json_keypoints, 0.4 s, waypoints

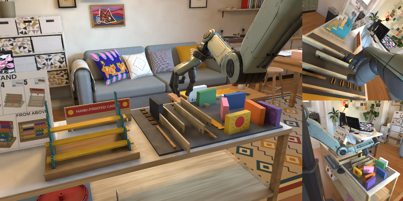R 368 -527 124, 4 0 -100, 95 31 4, 20, tips 20 37 149, 30 76 150, 8 76 150, -13 48 80. Base. Camera 277 491 469, 21 -91 -35, -98 -22 -4
{"arm": {"points": [363.0, -527.7, 243.4, 348.7, -533.5, 122.7, 386.7, -521.0, 124.3], "thumb": [19.7, 36.8, 148.5], "index": [30.5, 76.0, 150.4], "middle": [8.1, 75.8, 149.9], "ring": [-13.4, 48.0, 79.7]}, "base": [0.0, 0.0, 0.000]}

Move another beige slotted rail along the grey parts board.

{"arm": {"points": [310.5, -550.8, 209.2, 298.8, -556.6, 88.2, 334.0, -537.8, 90.5], "thumb": [19.1, 37.7, 148.5], "middle": [8.1, 74.9, 149.8], "ring": [-13.5, 48.5, 79.4]}, "base": [0.4, 0.0, -0.001]}
